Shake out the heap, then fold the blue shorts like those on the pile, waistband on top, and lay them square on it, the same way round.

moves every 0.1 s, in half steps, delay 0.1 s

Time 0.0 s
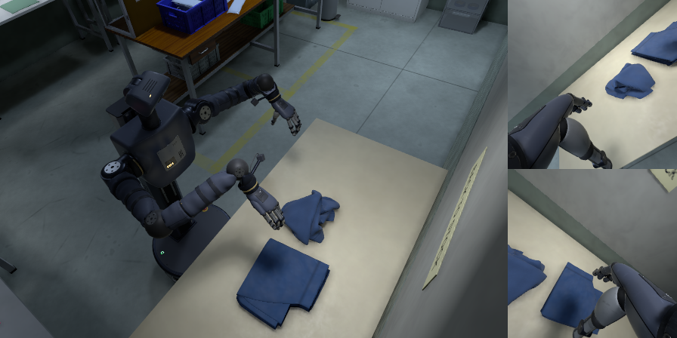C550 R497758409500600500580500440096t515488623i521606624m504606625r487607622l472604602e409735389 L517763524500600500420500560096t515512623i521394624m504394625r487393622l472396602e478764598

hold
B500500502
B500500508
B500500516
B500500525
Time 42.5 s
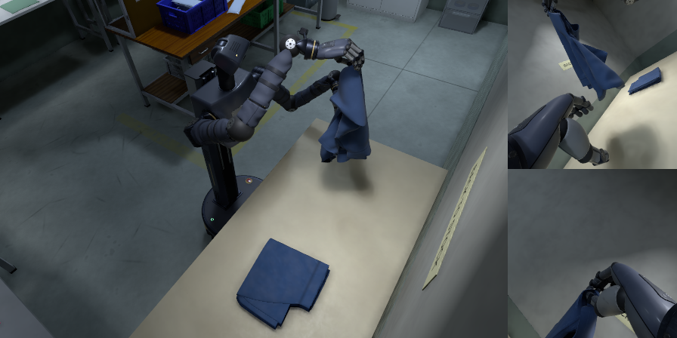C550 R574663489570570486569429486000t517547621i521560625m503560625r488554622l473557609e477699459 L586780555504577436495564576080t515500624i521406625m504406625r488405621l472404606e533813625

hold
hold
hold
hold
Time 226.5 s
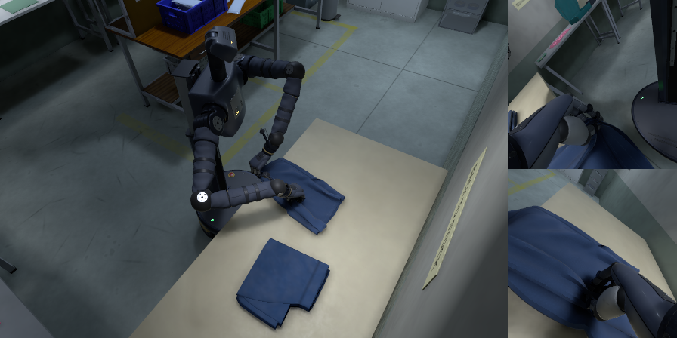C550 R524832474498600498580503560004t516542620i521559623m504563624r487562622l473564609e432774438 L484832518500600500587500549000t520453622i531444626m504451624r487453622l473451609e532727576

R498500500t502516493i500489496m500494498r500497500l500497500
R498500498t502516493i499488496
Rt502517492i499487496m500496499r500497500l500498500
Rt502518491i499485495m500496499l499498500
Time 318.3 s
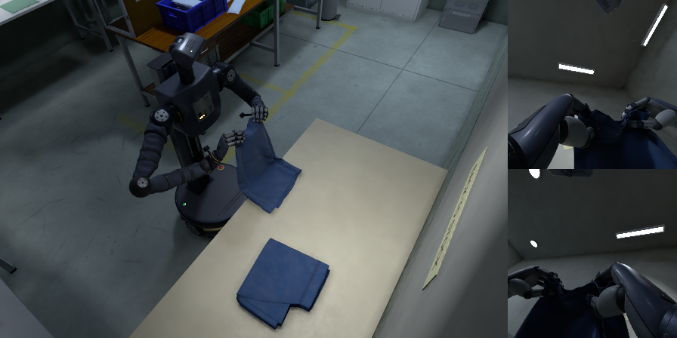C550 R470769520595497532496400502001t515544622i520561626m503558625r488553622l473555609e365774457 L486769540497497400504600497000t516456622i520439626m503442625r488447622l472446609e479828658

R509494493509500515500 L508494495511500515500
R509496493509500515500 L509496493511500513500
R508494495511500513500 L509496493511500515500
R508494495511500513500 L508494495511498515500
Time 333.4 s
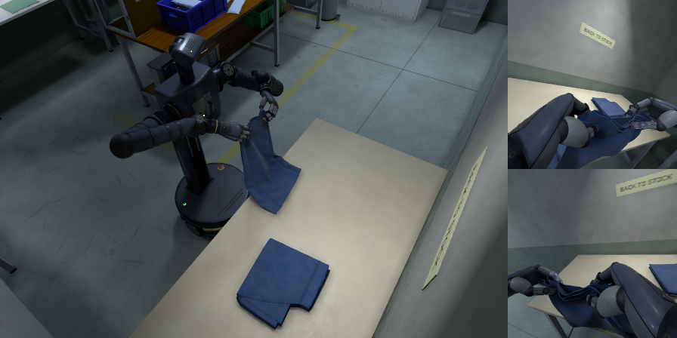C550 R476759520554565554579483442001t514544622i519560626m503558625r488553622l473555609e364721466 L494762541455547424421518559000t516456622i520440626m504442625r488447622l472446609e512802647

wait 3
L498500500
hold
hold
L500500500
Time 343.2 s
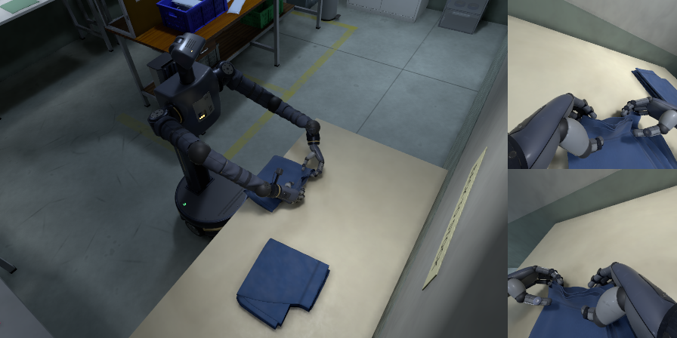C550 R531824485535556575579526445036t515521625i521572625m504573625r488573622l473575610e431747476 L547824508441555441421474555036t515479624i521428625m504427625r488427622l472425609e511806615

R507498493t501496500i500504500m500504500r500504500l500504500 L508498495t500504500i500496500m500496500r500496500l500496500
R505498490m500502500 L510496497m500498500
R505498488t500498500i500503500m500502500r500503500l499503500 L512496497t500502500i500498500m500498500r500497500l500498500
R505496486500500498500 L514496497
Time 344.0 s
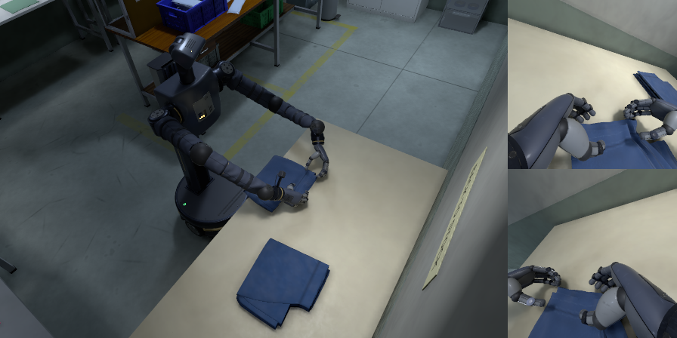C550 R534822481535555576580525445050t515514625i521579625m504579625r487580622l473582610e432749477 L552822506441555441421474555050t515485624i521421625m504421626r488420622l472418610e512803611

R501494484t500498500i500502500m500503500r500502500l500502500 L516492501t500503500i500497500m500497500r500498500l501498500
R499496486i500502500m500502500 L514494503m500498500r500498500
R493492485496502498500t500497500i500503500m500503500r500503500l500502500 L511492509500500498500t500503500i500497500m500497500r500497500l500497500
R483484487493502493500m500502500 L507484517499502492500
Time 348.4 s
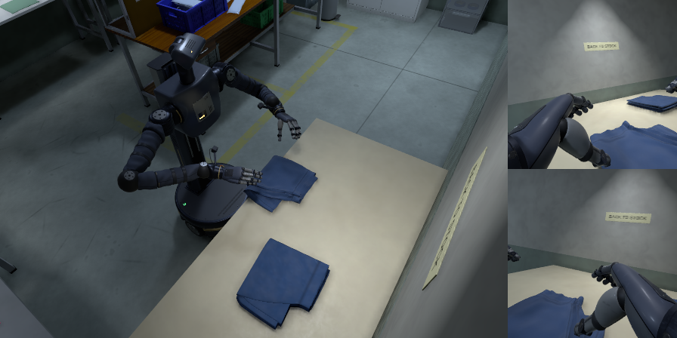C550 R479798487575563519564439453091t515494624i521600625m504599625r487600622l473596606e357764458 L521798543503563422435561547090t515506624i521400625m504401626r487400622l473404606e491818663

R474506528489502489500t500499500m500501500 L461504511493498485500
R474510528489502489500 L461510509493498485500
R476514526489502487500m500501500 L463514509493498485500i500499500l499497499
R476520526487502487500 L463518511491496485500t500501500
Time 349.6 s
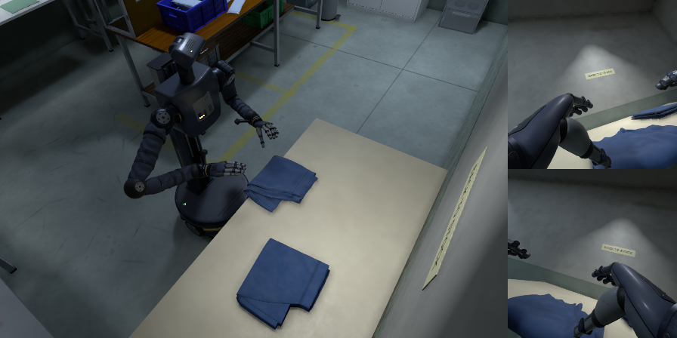C550 R463810503590543499540414470095t515492624i521601625m504602625r487602622l473599605e357780461 L498810550527543414458586529094t515508624i521399625m504399626r487398622l472400605e443831668

R482532523489502487500r501501500 L471532506491498485500m500499500r500499500
R486532519487502487500 L476532504491496485500
R491532515487504487500 L478532502491496485500
R497532512491502489500 L486532497491500487500
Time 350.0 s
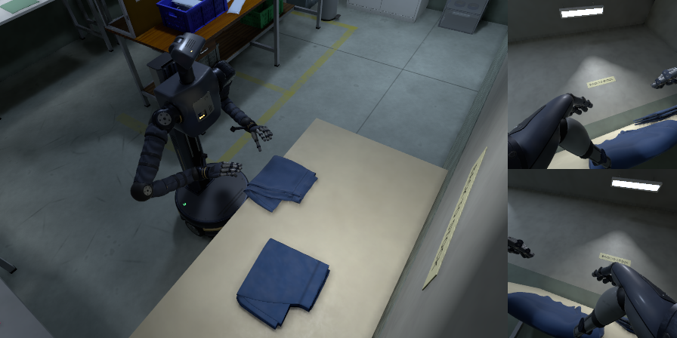C550 R460818508595531493529407478095t515492624i521602625m504602625r488603622l473600605e361788462 L491818551535532412470593521096t515508624i521398625m504398626r487397622l472398604e428831666

R505532508493500491500e528526506 L495532494493502491500
R510532505493500491500e530524506 L501532490493500491500
R510534503495500492500e525524508 L501534490495500492500
R508534503495500494500 L499534490495500492500
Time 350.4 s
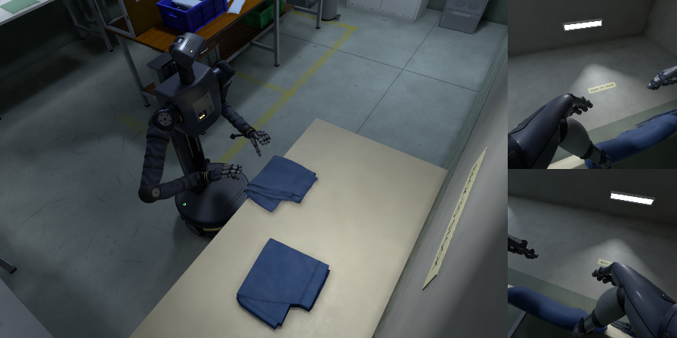C550 R461825510597523490522404484095t515492624i521602625m504602625r488603622l473600605e366795464 L490825549538523410478596516096t515509624i521398625m504398626r487397622l472398604e424832662

R508532503493500491500 L501532490493500491500e494512473
R510532503493500491500 L501530492495500492500e498512474
R510528501495500492500 L501528492495500494500
R508524503495500492500 L500524494493500493500
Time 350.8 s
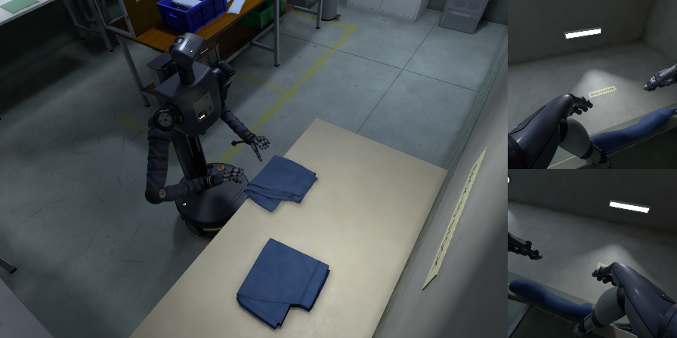C550 R462831510598517490516402488095t515492624i521602625m504602625r488603622l473600605e371801467 L490831548539517410484598512096t515509624i521398625m504398626r487397622l472398604e423834656

R504520502495500494500 L500520496495500492500e515506489
R502510502496500496500
hold
R500500500
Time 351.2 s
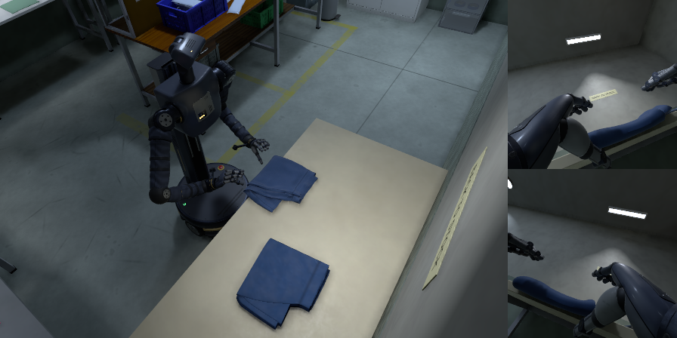C550 R463835511599512489511401492095t515492624i521602625m504602625r488603622l473600605e374805469 L490835547540512409489599508096t515509624i521398625m504398626r487397622l472398604e425835654

hold
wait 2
R506500497 L504500494
R513500493r500499500 L511500491e518506496
R517500489i500499500 L515502487e526508496
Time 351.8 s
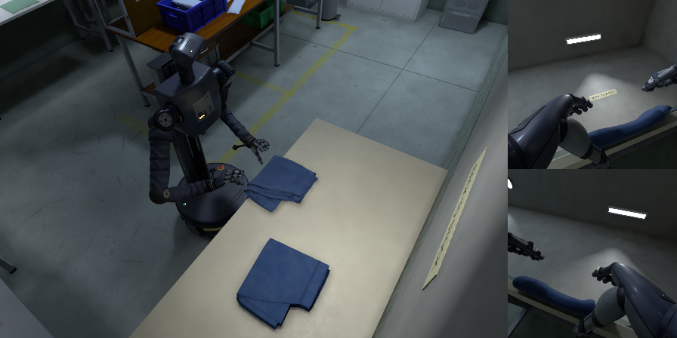C550 R464835510599512489511401492095t515492624i521602625m504602625r488603622l473600605e374804469 L490834546540512409489599508096t515509624i521398625m504398626r487397622l472398604e425835654

R519500488 L515502485t500499500i500501500m500501499r500501500e527508494
R521500486 L517500483
R523500484t500501500 L520500482t500498500m500499500l500501500
R526500482m500499500 L522500480t500500501m500500501
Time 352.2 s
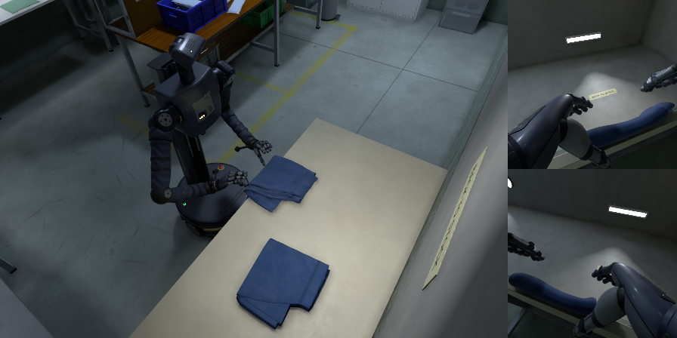C550 R468835508599512489511401492095t515492624i521601625m504602625r488602622l473600605e376804469 L494835543540512409488599508094t515508624i521399625m504399625r487398622l472398604e431837652

R526500482i500499500m500500499l499501500 L522500480m500501500
R523500484m500499500 L520500480l500501501
R523498486r500499500 L520500482i500501500m500499500l500500501
R523500486 L519500484m500500501l500501501
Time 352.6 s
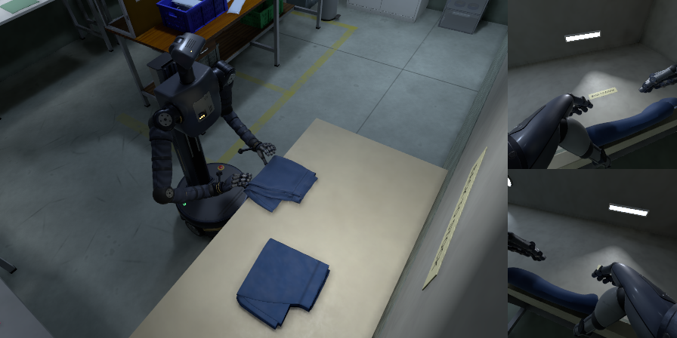C550 R473835504599512489511401492093t515493624i521601625m504601625r488602622l472600605e379804469 L498835539540512409488599508094t515508624i521399625m504399625r487398622l472400604e435839648

R521500486e516494497 L517500483m500501500r500501500l499500500
R517500487 L513500487t500499500l500499500
R513500491 L511500491
R506500497 L506500495
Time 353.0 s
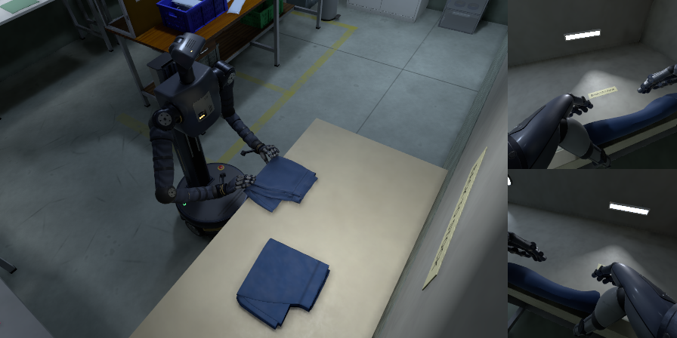C550 R478835501599512489511401492093t515493624i521600625m504601625r488601622l472601604e382803468 L502835535540512409488599508093t515507624i521400625m504400625r487399622l472401605e438840644

hold
hold
Rt500503500i500497500m500497500r500497500l500499501 Lt500499500i500501500r500503500
Rt500506501i500497501m500498500l500498501 Lt500495501i500504501m500502500l500502501
Rt500502500i500498500m500498500l500499500 Lt500498500i500502500l499500500
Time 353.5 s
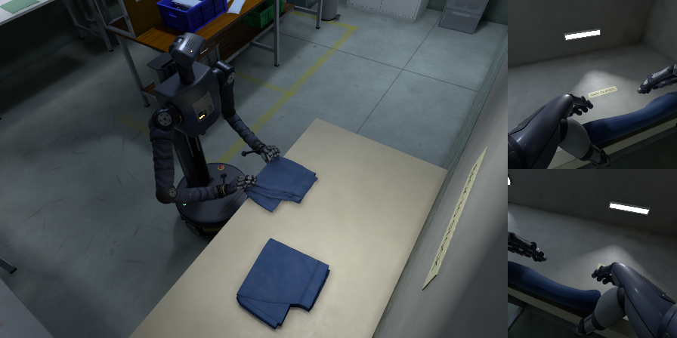C550 R479835500599512489511401492089t515495624i521598626m504599625r488600622l472600605e382803468 L503835534540512409488599508090t515506625i521401625m504400625r487401622l472400605e439840643

Rt500506501i500497500m500499500l500499500 Lt500495501i500503501m500502500l500501501
Rt500501500i500499500m500497500r499498500l500499501 L500500500t500499499i500502499m500503500r500503500l500499500
Rt500504500i500499500m500498500r499497500 Lt500496500i500502500m500502500l500503502
Rt500513501i500495501m500496500 Lt500487501i499507501m500504500
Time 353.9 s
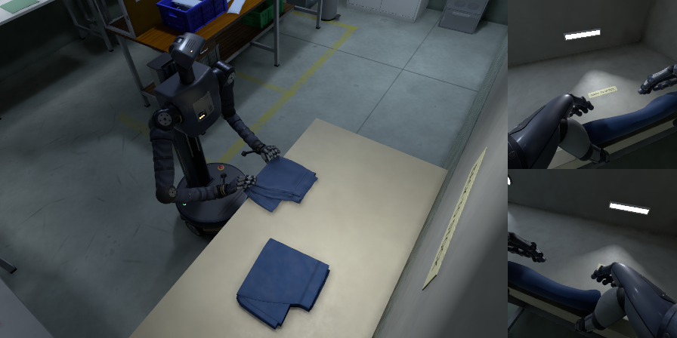C550 R479835500599512489511401492082t515499625i521596626m504597625r487597622l472596607e382803468 L503835534540512409488599508082t515501625i521405626m504403625r487403622l472401605e439840643

Rt500501500i500499500m500499500r500499500 Lt500498500i500502500m500502500l500503501
Rt500507500i500496500m500496500r500497500l500498501 Li500502499m500503500r500503500l500502501
Rt500495499i500499499l500499501 Lt500501499i500499499
Rt500500499i500501500m500498500l500498501 Lt500502499m500502500
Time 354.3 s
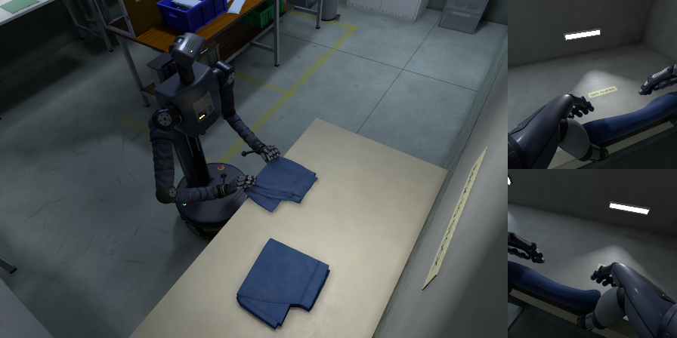C550 R479835500599512489511401492071t515506625i521592626m504593625r487594622l472595607e382803468 L503835534540512409488599508075t515497625i521408625m504406625r487406622l472406608e439840643

Rt501510500i500495501m500495500
Rt500500499i500497500m500497500r500497500l500498501 Lt500499500i500503500m500503500r500503500l500502501
Rt500502500i500498500 Lt500495500m500501500
R500498500t500496499i500503499m500498500l500497501 Lt500496500i500503500m500503500l500503501
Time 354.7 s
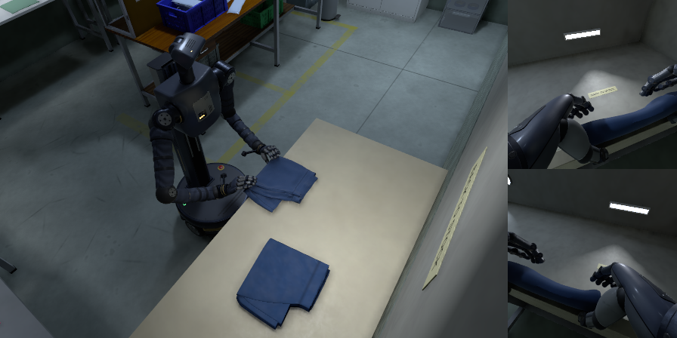C550 R479835500599512489511401492065t515509625i521589626m504589625r487592622l472593608e382803468 L503835534540512409488599508073t515497624i521409625m504409625r487409622l472407608e439840643

Rt500499500i500499499r500496500l500497501 L500498500t500494500i500503500r500503500l500503501
Rm500498500 Lt500486500i500509500m500506500r500503500
Ri500501500m499500500 Lt500497500i500502500m500501500r500506500l500503501
Rt500507500i500499501m500498500r500497500l500497500 Li500502500m500503500r500504500l500504500
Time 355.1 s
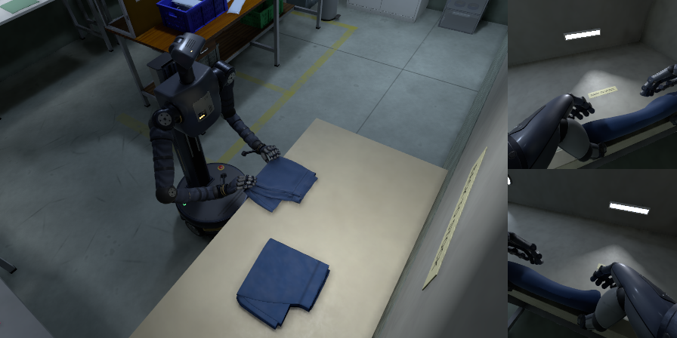C550 R479835500599512489511401492066t515507625i521588625m504587625r487588622l473590609e382803468 L503835534540512409488599508057t515486625i521416625m504413625r487412622l472410609e439840643

Rt500502500i500496500m500497500 Lm500503500
Rt500506500m500498500l500498500 Lm500503500l500501500
Rt501517498i500490499m500494499
Rt500501500i500496500m500496500r500497500l500497500 Lt500498500i500503500m500503500r500503500l500502500
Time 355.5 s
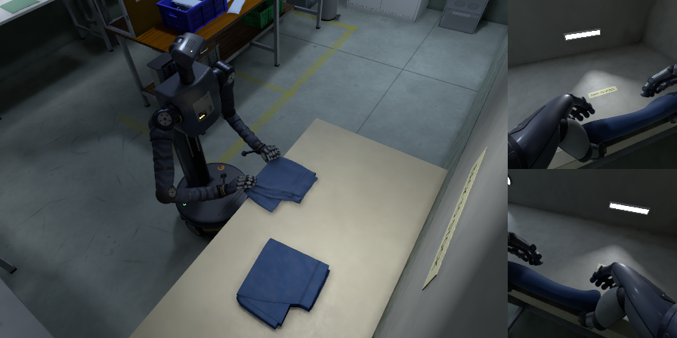C550 R479835500599512489511401492058t515512625i521585625m504585625r487585622l473587609e382803468 L503835534540512409488599508059t515490624i521416625m504416625r487415622l472413609e439840643

Rt500502500i500497500m500497500r500492500l500492500 Lt500494500m500501500r500506500l500506500
R500498500t499492500i500501500r500497500l500498500 Lt500498500m500502500r500502500l500502500
Lt500493500i500504500m500502500r500505500l500505500
Rr500502500 Lt500501500i501500500m500501500r500498500l500498500
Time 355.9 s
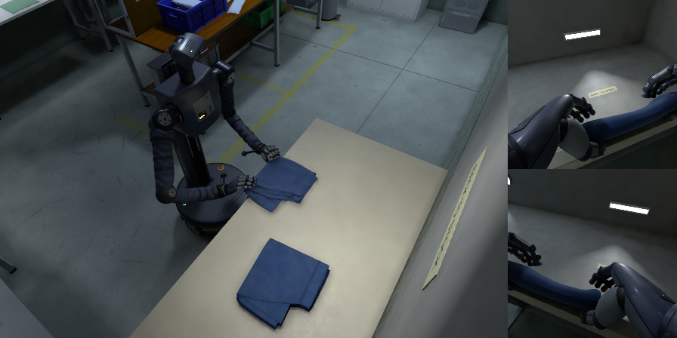C550 R479835500599512489511401492050t515516624i521581625m504581625r487580622l473581609e382803468 L503835534540512409488599508054t515487624i521418625m504417625r487420622l472418609e439840643

Rt500500501r500498500l500497500 Lt500499500i500502500m500503500r500501500l500501500
Rt500506500i500497500m500499500r500495500l500494500 L500498500t500497500i500502500m500502500r500504500l500504500
Rt500503500m500498500r500498500l500498500 Lt500499500i500502500m500502500r500501500l500501500
Rt500507499i500496500m500498500r500496500l500497500
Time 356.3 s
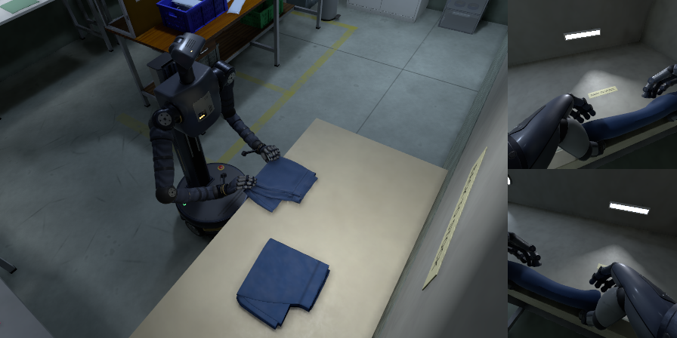C550 R479834500599512489511401492050t515515624i521580625m504581625r487578622l473579609e382803468 L503835534540512409488599508048t515484624i521421625m504420625r487423622l472421609e439840643

Rt500501500i500497500m500497500r500499500l500499500 Lt500499500i500502500m500503500r500501500l500501500
Rt500504500m500499500r500496500l500496500 Lt500495500m500501500r500505500l500505500
Rt501510499i500494500m500497500r500496500l500496500 Lt500498500i500502500m500503500r500502500l500502500
Rt500501500i500499500m500499500r500497500l500498500 Lt500494499i500503500r500505500l500504500
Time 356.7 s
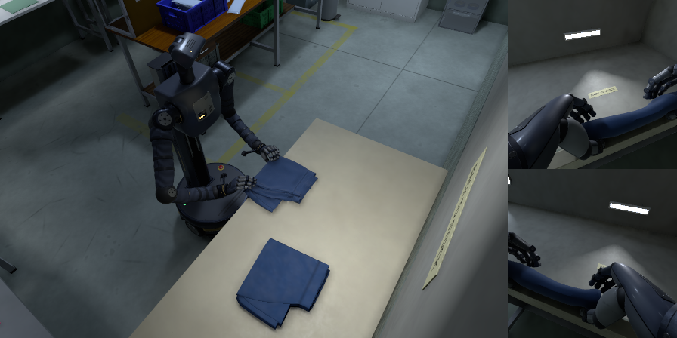C550 R479834500599512489511401492043t515519624i521576625m504578625r487575622l473577609e382803468 L503835534540512409488599508044t515482625i521423625m504422625r487425622l472423610e439840643

Rt500499500i500498500m500496500r500500499 Lt500498500i500503500m500503500r500501500l500501500
R500498500t499500500i500499500m500499500r500497500l500497500 Lt500495500m500501500r500504500l500504500
Rt500507499i500496499m500498499 L502498500t500489498i500506499m500503499r500503500l500504500
Rt500500501i500499500m500499500 Lt501484497i500508499m500505499r500504500
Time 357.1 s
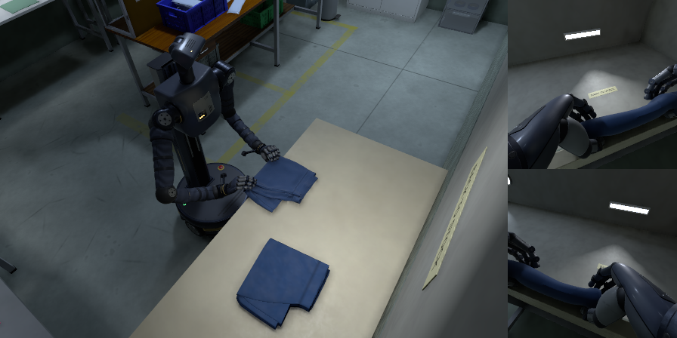C550 R479834500599512489511401492037t515522624i521573625m504575625r487572622l473574609e382803468 L503835534540512409488599508037t516478624i521426625m504425625r487428622l472426610e439840644

Rt500497500i500501500m500498500r500503500l500503500 Lt500490498i500506499r500503500l500503500
Rt500498501i500499501m500497501r500501500l500501500 L500500500i500503500m500503500r500504500l500503500
Rt500504499i500499500m500500501r500498500l500498500 Lt499500500i500502500m500503500r500504500l500504500
Rt501513498i500495499m500499500 Lt499502501i500501501m500502501
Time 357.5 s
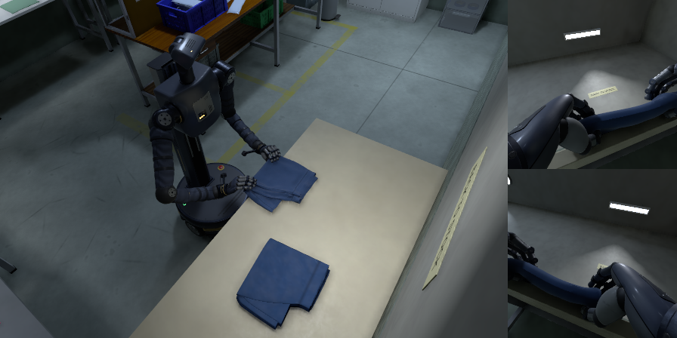C550 R479834500599512489511401492035t515522624i521572625m504573625r487572622l473574609e382803468 L503834534540512409488599508020t516467622i521433625m504430624r487432622l472430610e439840643

Rt501520495i500491498m500496498r500496500l500496500 Lt499503501r500503500l501503500
Rt501517495i500491498 Lt499501501m500501500l501503500
Rt501515495i500491498m500494498r500497500l500497500 Li500501500m500502500r500503500l500503500
R500498500t501512496i500493498m500495499r500497500l500497500 Lt500497500i500502500
